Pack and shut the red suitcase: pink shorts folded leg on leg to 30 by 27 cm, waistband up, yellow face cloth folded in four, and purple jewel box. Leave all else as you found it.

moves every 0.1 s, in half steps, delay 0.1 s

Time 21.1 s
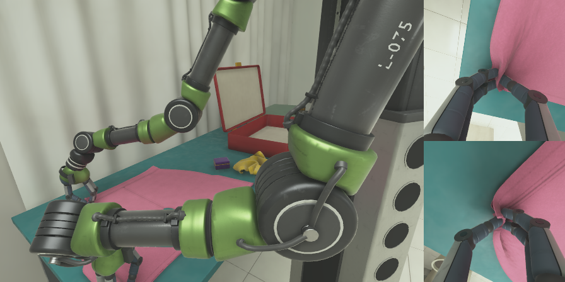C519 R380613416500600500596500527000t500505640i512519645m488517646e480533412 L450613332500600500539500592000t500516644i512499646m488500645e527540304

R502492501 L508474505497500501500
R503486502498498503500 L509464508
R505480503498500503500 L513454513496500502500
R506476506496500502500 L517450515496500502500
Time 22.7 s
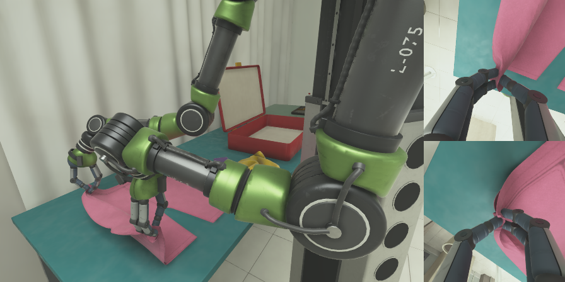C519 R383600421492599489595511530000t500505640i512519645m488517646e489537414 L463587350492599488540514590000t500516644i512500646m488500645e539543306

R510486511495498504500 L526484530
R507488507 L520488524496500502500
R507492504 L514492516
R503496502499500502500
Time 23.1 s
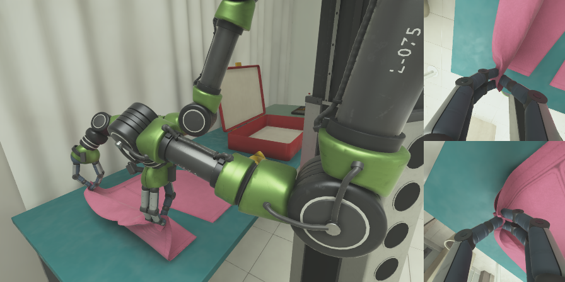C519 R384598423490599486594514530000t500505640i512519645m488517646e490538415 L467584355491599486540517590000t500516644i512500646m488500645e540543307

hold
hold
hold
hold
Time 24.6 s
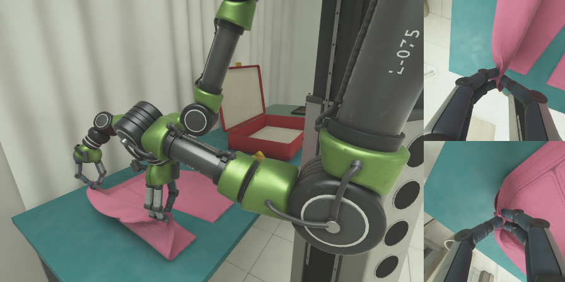C519 R386598425490599487594514530000t500505640i512519645m488517646e493538418 L469584358491599486540516590000t500516644i512500646m488500645e543543310

B454464501
R504498505 L504498505 B450460501
B449460501
B450460500
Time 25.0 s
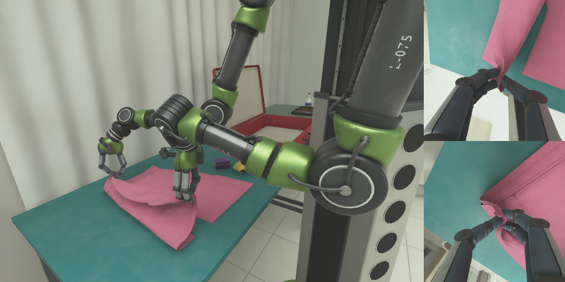C519 R403598447489598486594514530000t500505640i512519645m488517646e511538442 L486583380490598486540517590000t500516644i512500646m488500645e560543334

B453464500
B459468500
B468475500
B478482500
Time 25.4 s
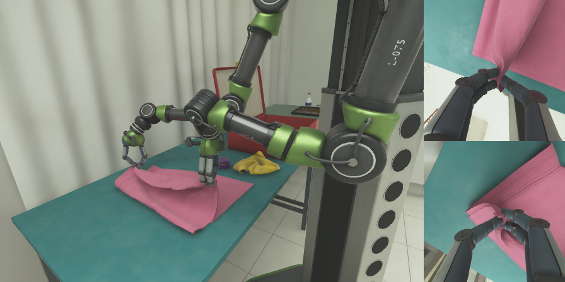C519 R415598464489598486594514530000t500505640i512519645m488517646e521538456 L498584397490598485540517590000t500516644i512500646m488500645e571543348

B489491500
hold
hold
hold
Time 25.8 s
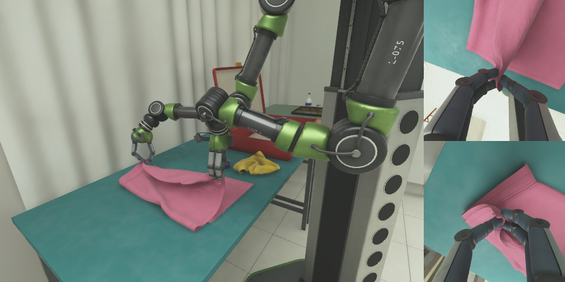C519 R420598471489598486594515530000t500505640i512519645m488517646e525538462 L503583404490598485540517590000t500516644i512500646m488500645e575543355

hold
hold
hold
hold
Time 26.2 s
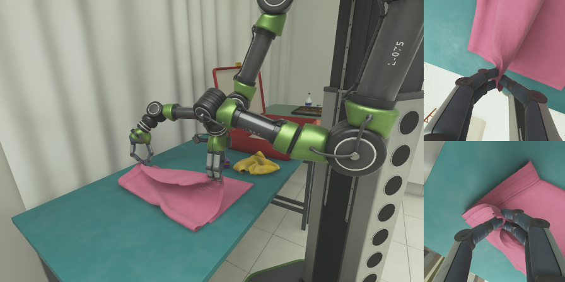C519 R419598470490598486594514530000t500505640i512519645m488517646e525538462 L502584403490598486540517590000t500516644i512500646m488500645e575543355

hold
hold
hold
hold
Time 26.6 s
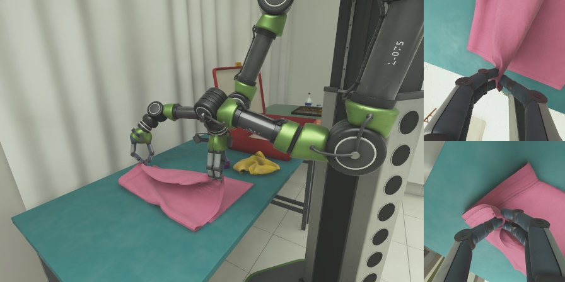C519 R419598470490598486594514530000t500505640i512519645m488517646e525538462 L502584403491599486540517590000t500516644i512500646m488500645e575543355

hold
R504498500498500503500 L509500508498500503500
R505498503494498506500 L516502517496502507500
R508500505490498508500 L524506529494502513500
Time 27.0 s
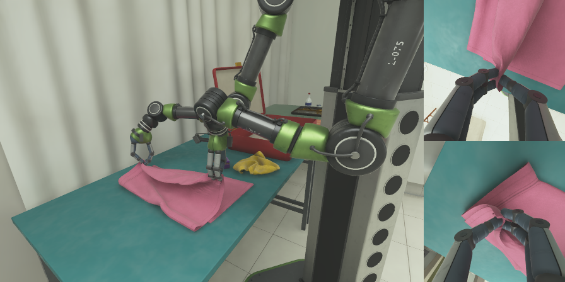C519 R419598470489598485594515530000t500505640i512519645m488517646e526538462 L502584404490598485539518590000t500516644i512500646m488500645e576543355

R511500509486496510500 L532510539492504516500
R514502511485496512500 L540514546490504520500
R513502513483496516500 L543518552488506523500
R515506514482494517500 L545522556487506525500
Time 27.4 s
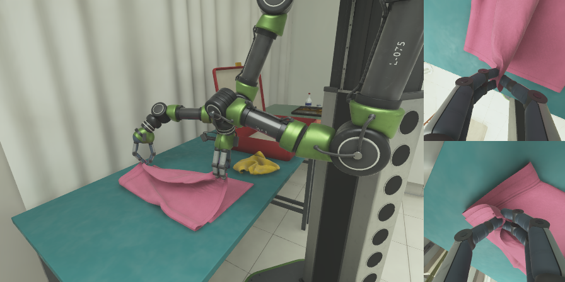C519 R420599471485597479593521531000t500505640i512519645m488517646e528539463 L506585409482597481539524589000t500516644i512500646m488500645e578543354

R515508514479494518500 L548526558486506527500
R517510515478494520500 L551532562485504524500
R515512514478494520500 L551536562484504523500
R515516514478494520500 L549540561483502520500
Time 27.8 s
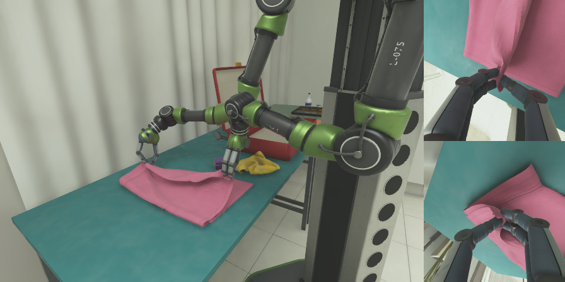C519 R422600473476592468589534531000t500506639i512519645m488517646e530539465 L513589418468591474538537585000t500515644i512500646m488499645e581543354

R513516513478494520500 L547544557483502520500
R513516513481494519500 L544548551486502519500
R513518510481494519500 L539548543486504519500
R512520507483496516500 L534548536486504519500
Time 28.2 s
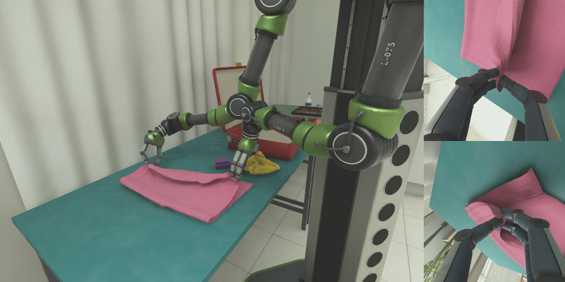C519 R424603476468584456584547529000t500506639i512518645m488517646e531539468 L520597428458584465533550580000t500515644i512500646m488499646e581543358

R508520505484496514500 L527548529485502517500
R507516504487498513500 L522542521487502513500
R505512503491498511500 L517534515491502511500
L511522509
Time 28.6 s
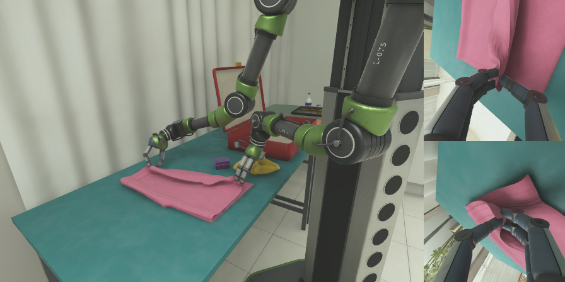C519 R425606477462577448578556526000t500506639i512518645m488517646e528538471 L525604433449576459529560575000t500515644i512499646m488499646e580542364

L507510504498502503500
R503498499499500502500
hold
hold
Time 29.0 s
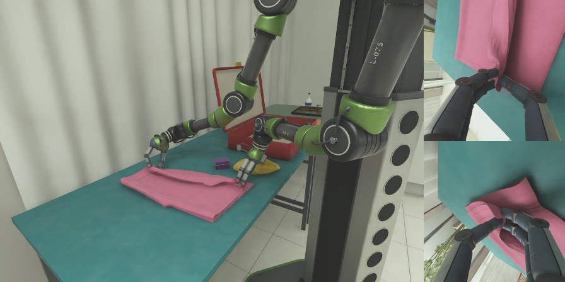C519 R425607477460574446577559525000t500506639i512518645m488517646e528538472 L526607435447573457528563573000t500515644i512499646m488499646e580542366

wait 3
Rt500519486i500478491 Lt500470483
Rt500512492i500483493m500479491 Lt500476487i500517489m500516489
Rt500491502i500494498m500493497 Lt500492496i500497497m500497497
Rt500473506i500504501m500505500 Lt500507501i500480500m500481500
Rt500469506i500506501m500508500 Lt500511502i500477501m500478501
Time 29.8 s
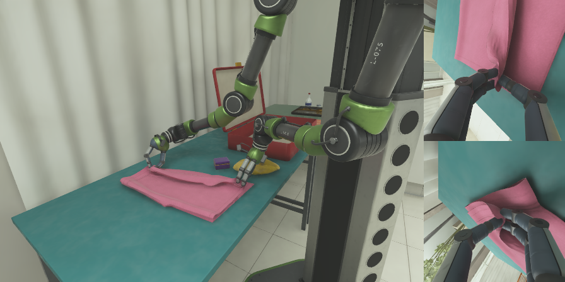C519 R425607477460574446577559525000t500505639i512518645m488517646e528538472 L526607435447573458528563573000t500514643i512498646m488497645e580542366

Rt500471504i500508502m500510501 Lt500514503i500478501m500478502
Rt500488501m500505501 Lt500507502i500489501m500490501
Rt500498500i500502500 Li500497501m500497501
Rt500503500 Li500501500m500501500
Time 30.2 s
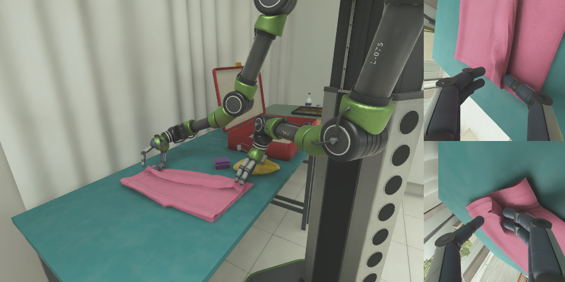C519 R425607477460574446577559525034t500472645i512523647m488524646e528537472 L526607435447573458528563573034t500526645i512475646m488475646e580542366

Lt500499500
Lm500501500
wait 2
R500498496505498496500 L499500497502500497500
R499498494510498495500 L498500496507500493500
R498498492515498491500 L497502493510500487500
